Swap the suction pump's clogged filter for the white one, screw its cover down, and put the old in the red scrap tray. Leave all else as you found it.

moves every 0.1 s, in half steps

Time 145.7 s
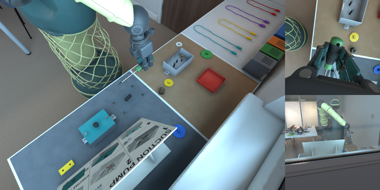C562 R503628356516598512562500421032e404496342

R447464418517490478500e384502448
R449468419516490480500e388512449
R451478423516492482500e392534442
R459494434515492485500
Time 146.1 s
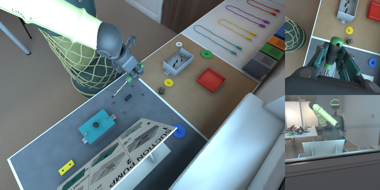C562 R492622339529592525567499426032e379499330

R465512448510494488500
R475530464506496493500
R483546479
R489552488500500500500
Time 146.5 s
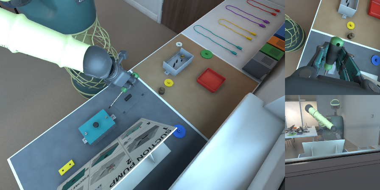C562 R487630332532590530569500427032e369510320

R492546493
R493536496
R497522497
R498512499
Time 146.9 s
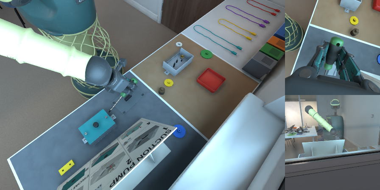C562 R485637331533590530569500427032e370514317

hold
hold
hold
R497494497498500501505
R492490493496500505500
